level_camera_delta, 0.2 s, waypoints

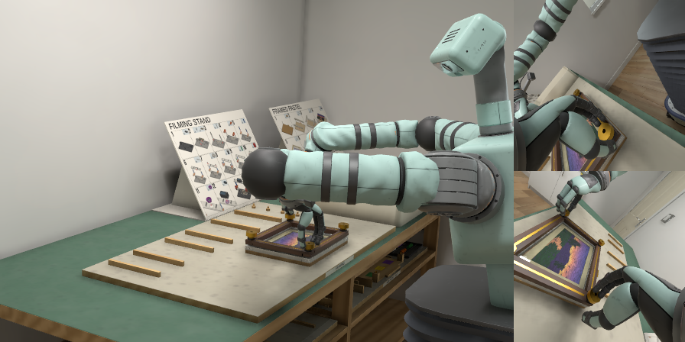R 120 481 1843, -1 100 0, -77 -1 -64, 32, tips 13 16 105, 20 61 105, 6 61 105. L 137 489 1582, 0 100 0, -64 0 -76, 33, tips 13 -17 104, 20 -62 105, 6 -62 105. Base. Camera 560, 1 20 98, 100 -4 0

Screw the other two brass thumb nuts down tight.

R501509501501500499501t499500500i500502500m500501501 L499504501500500500501t500501500i500500500m500500501 B500500500
